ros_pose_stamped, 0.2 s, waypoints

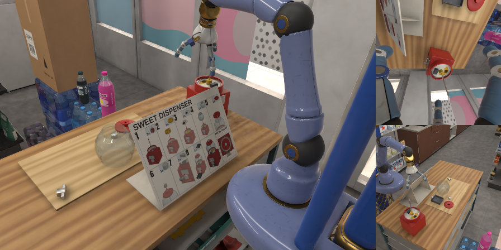R 555 -128 348, 19 -12 -97, 90 -37 22, 142, tips 0 -96 137, 82 47 138, -82 47 138. Base. Camera -115 710 766, 54 -63 -56, -74 -68 5
pose: {position: {x: 0.5552, y: -0.1278, z: 0.3483}, orientation: {x: 0.828, y: 0.549, z: 0.046, w: 0.105}}
gripper: {position: 0.1421}
thumb: {thumb_x: 0.0000, thumb_y: -0.0957, thumb_z: 0.1373}
index: {index_x: 0.0821, index_y: 0.0473, index_z: 0.1383}
middle: {middle_x: -0.0821, middle_y: 0.0472, middle_z: 0.1380}
base: {forward: 0.0000, left: 0.0000, turn_left: 0.000}

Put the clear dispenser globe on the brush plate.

pose: {position: {x: 0.5641, y: -0.0668, z: 0.3548}, orientation: {x: 0.845, y: 0.519, z: 0.048, w: 0.120}}
thumb: {thumb_x: 0.0000, thumb_y: -0.0901, thumb_z: 0.1403}
index: {index_x: 0.0745, index_y: 0.0433, index_z: 0.1423}
middle: {middle_x: -0.0746, middle_y: 0.0432, middle_z: 0.1420}
base: {forward: 0.0000, left: -0.0001, turn_left: 0.000}
